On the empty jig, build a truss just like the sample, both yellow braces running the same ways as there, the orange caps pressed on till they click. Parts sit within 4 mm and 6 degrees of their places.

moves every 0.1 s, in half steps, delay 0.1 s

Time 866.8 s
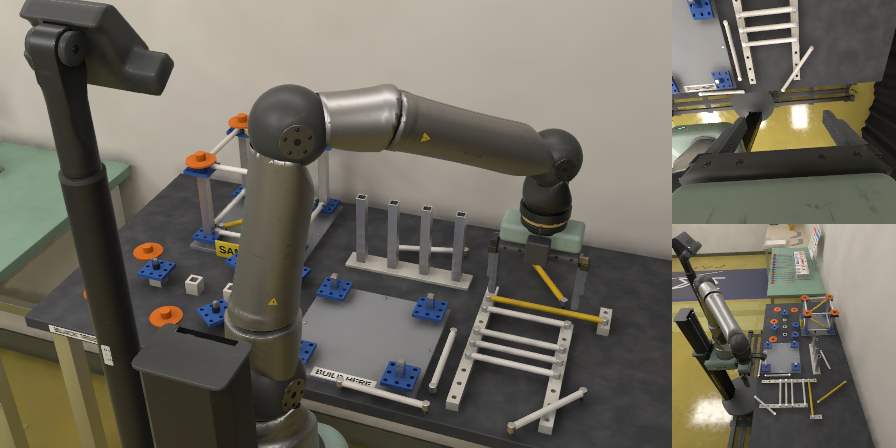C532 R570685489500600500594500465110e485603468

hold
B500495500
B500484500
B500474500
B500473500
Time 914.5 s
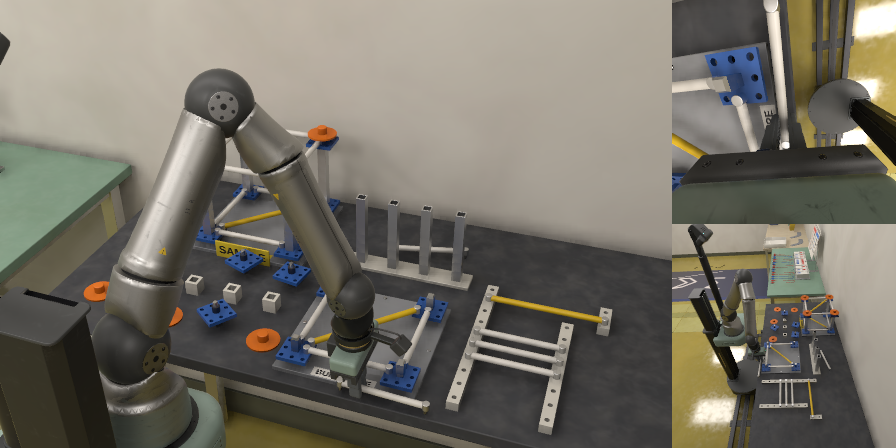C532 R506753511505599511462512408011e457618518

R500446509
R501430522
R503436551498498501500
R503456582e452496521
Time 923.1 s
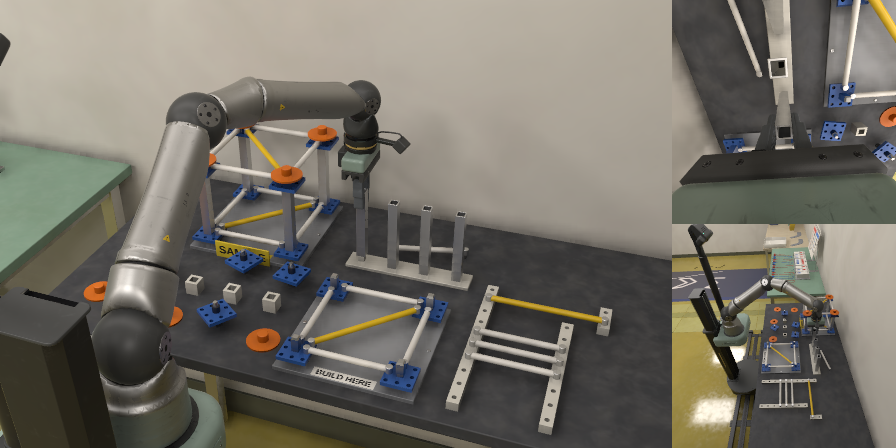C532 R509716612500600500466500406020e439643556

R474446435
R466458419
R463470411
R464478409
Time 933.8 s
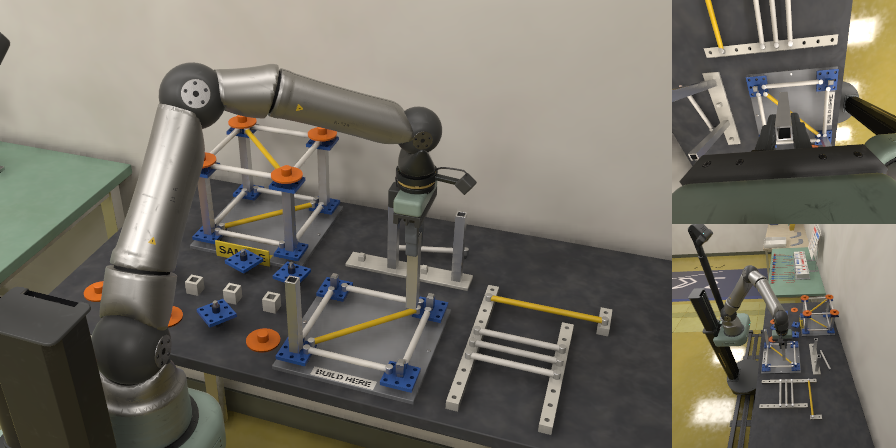C532 R531702543500600501465501406020e445620530

R481490401
R480496406
R482504420
R488512438
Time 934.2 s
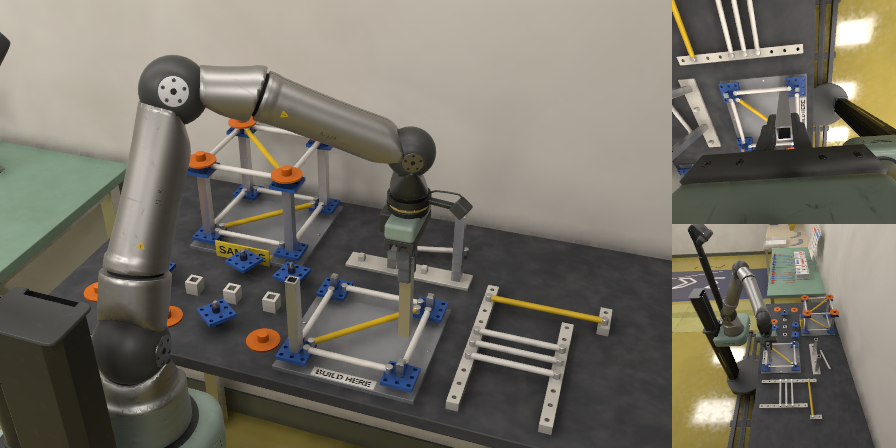C532 R526701522500600500465501406020e441613518

R493518464
R499520487
R499514498
hold
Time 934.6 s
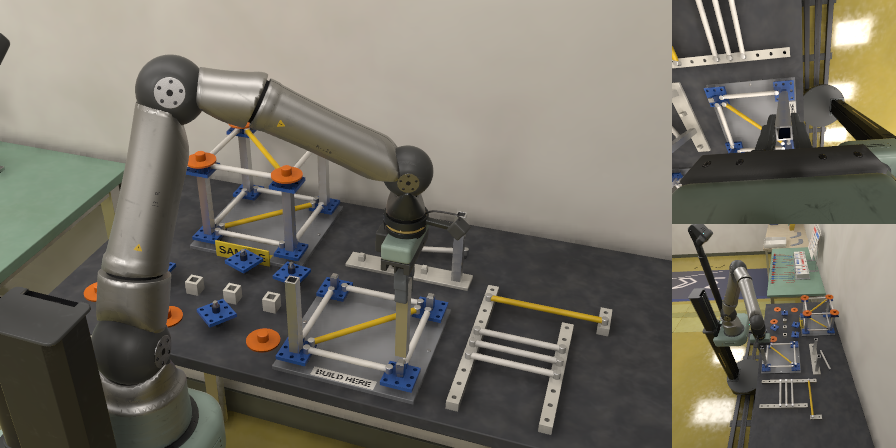C532 R525704516500600500465500406020e441611515

hold
hold
R501508502500498500500
R502518504
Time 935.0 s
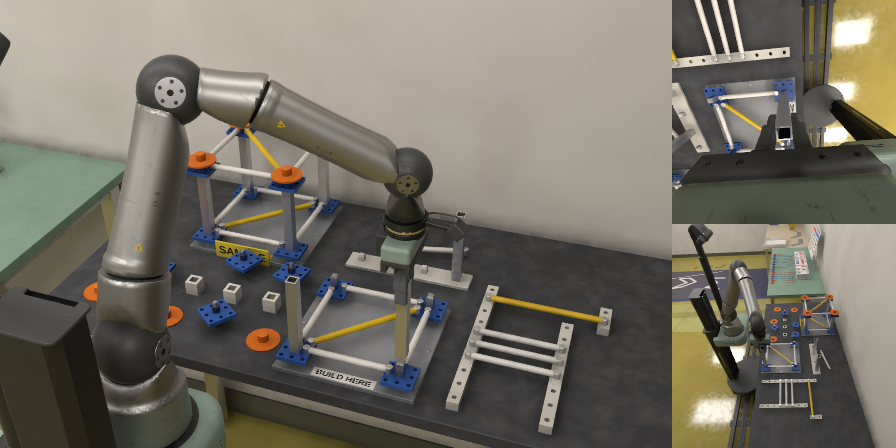C532 R525705516500600500465500406020e441611515

R502522504
R500522500
R500524500e507508516
R502526499
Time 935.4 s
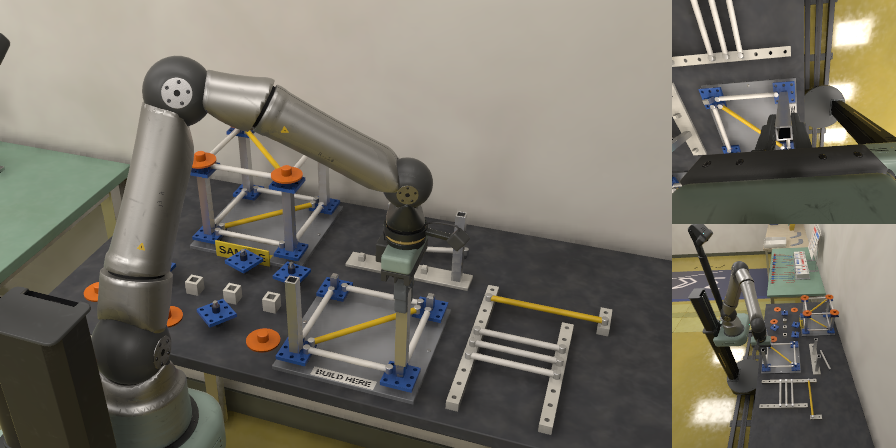C532 R525710516500600500466500406020e443612517

R503526501
R502524499
R500518500
R501512502
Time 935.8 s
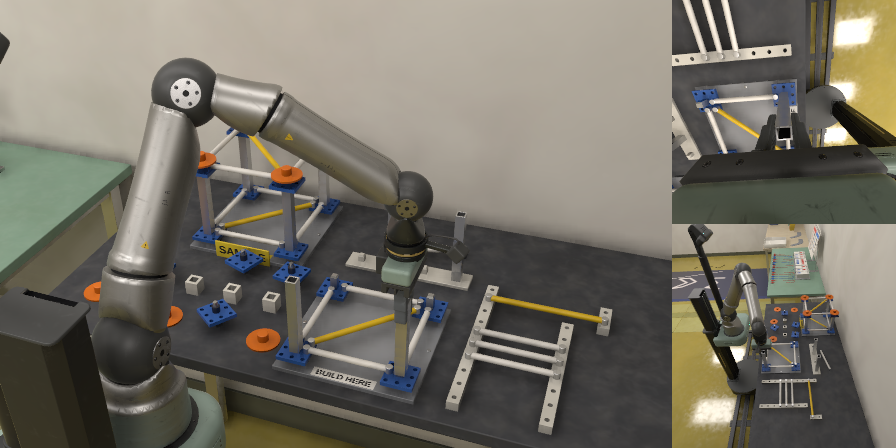C532 R525716516499600500466500406020e445614520

hold
R503502501
hold
hold
R500500500500500500500
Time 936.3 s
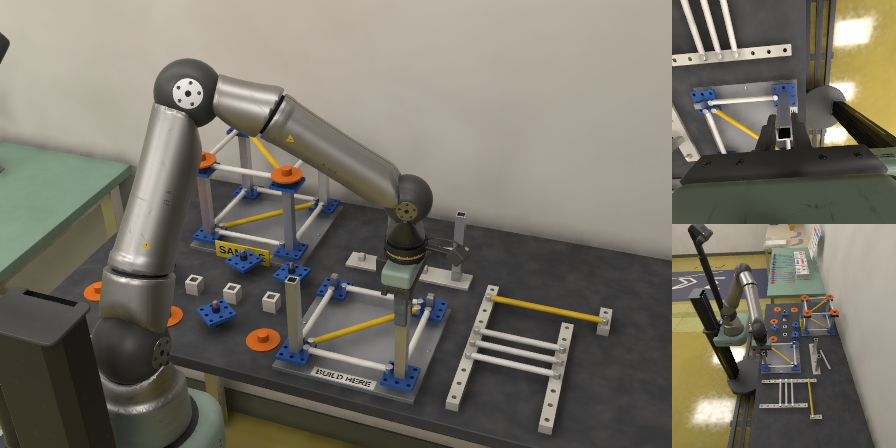C532 R525716516499600500466500406020e446615520

hold
hold
hold
R500500500500500500518
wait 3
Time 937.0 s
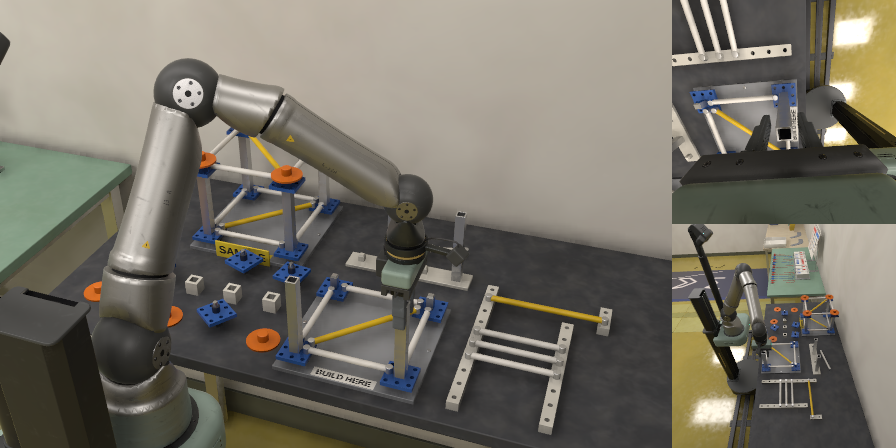C532 R525716516499600500466500406038e446615520

hold
hold
hold
R500488500
R500472500
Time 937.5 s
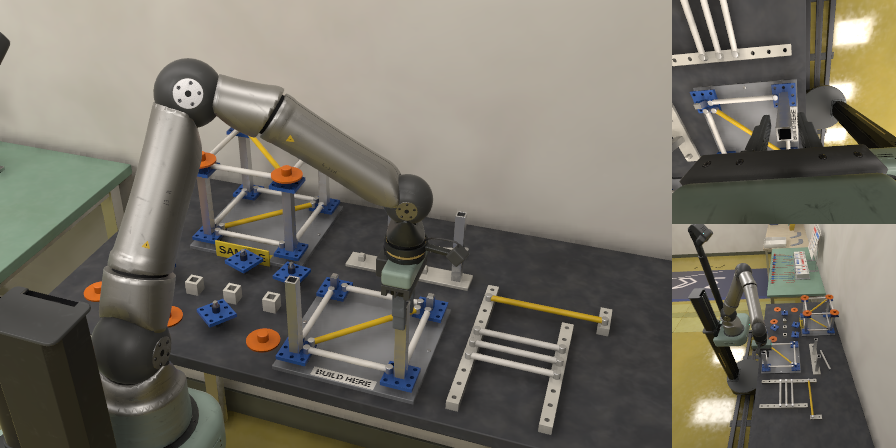C532 R525716516499600500466500406038e446615520

R501454502
R501444508
R499452533
R501466563
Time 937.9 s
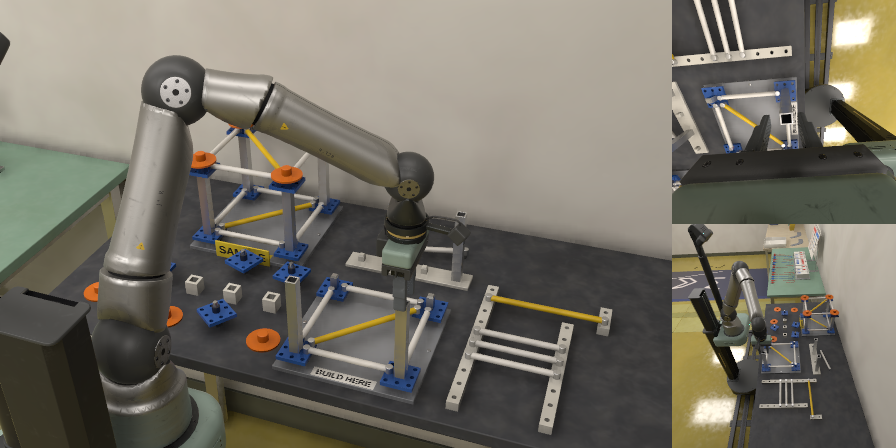C532 R525706517500600500466500406038e442612517

R502480589
R501486602
R500490609e495524548
R501492611502500499500e497528552
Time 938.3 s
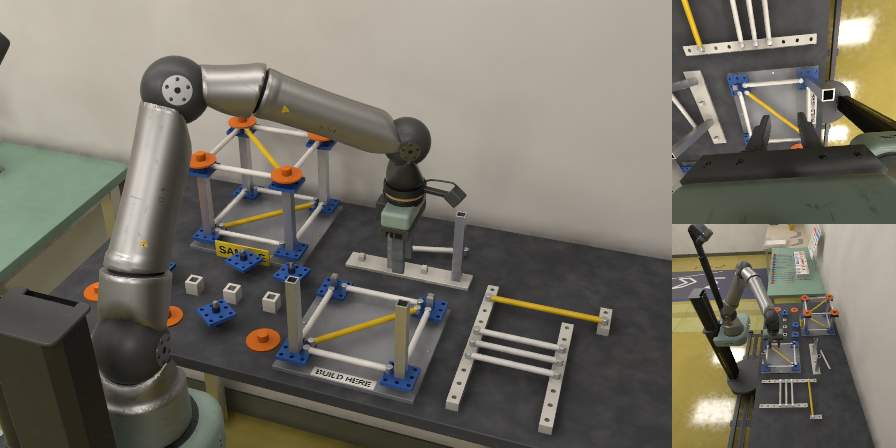C532 R525701538499600500466499406038e440614522

R501494611
R501496611
R501498611
R500500609
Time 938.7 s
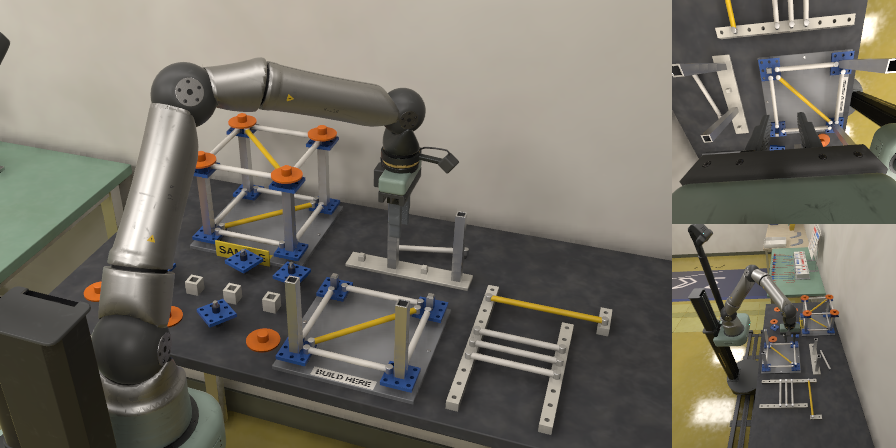C532 R525700563500600500466500406038e441621534

R502502608
R502502608
R501504611
R501510607e527562547
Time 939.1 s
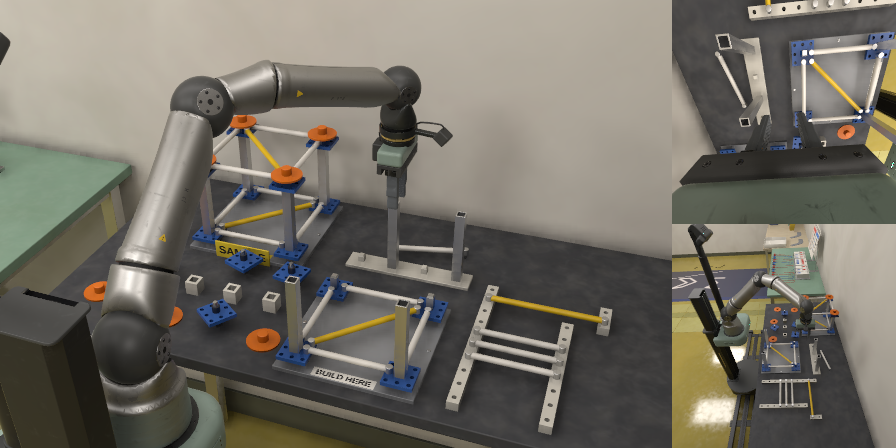C532 R525700587500600500466500406038e445631544

R501518591
R500524570
R501528537
R501528513
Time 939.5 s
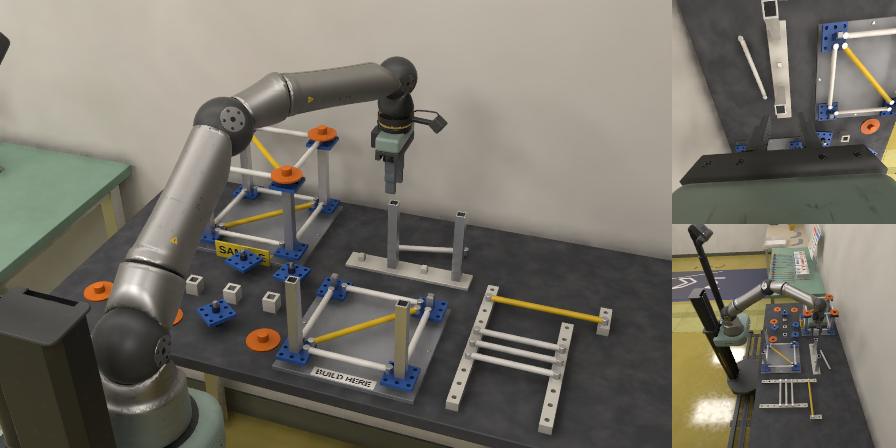C532 R526704605499600500466500406038e452644553

R500516500
hold
hold
hold
R502512499499502498500
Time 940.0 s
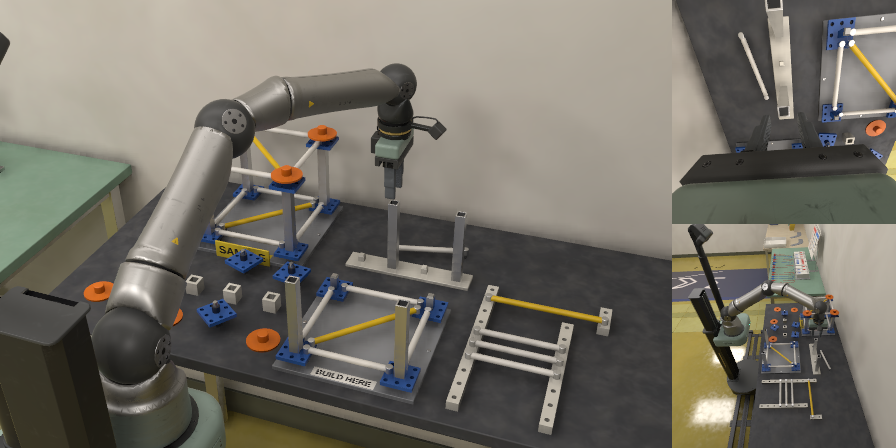C532 R526707606500600500466500406038e452645554

R502524499
R500536500
R500542500
R500540500
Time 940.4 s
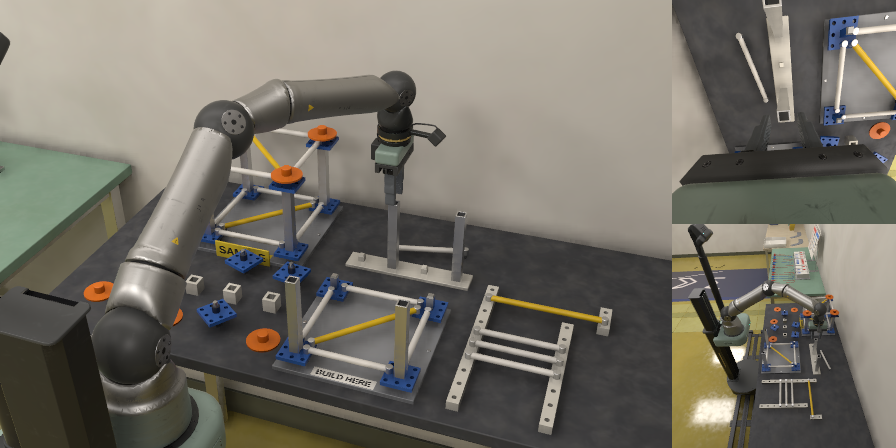C532 R526712606500600500465500406038e451646555

R502536499
R502528499
R500520500
R500512500
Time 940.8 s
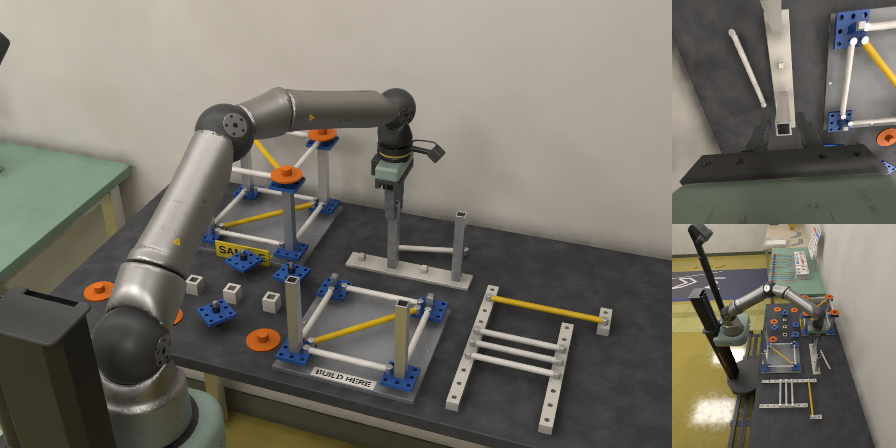C532 R526720606500600500465500406038e451649556

R500506500
hold
hold
R500500500500502500462
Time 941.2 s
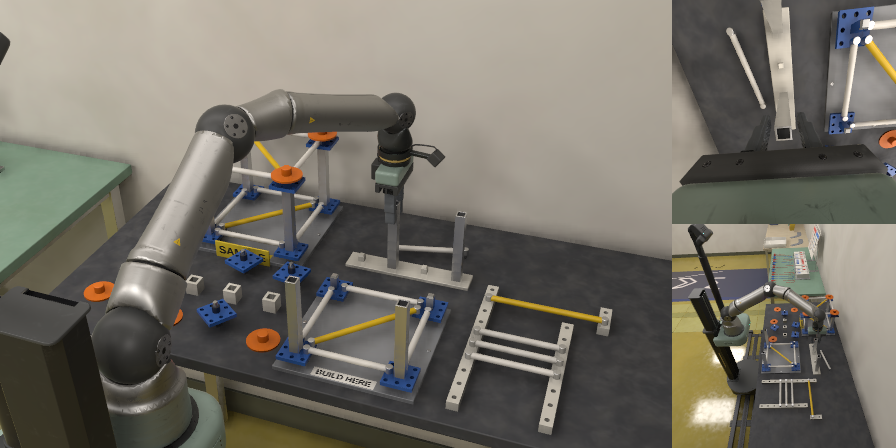C532 R526722606500600500465500406038e451649557

hold
hold
hold
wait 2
R500488500
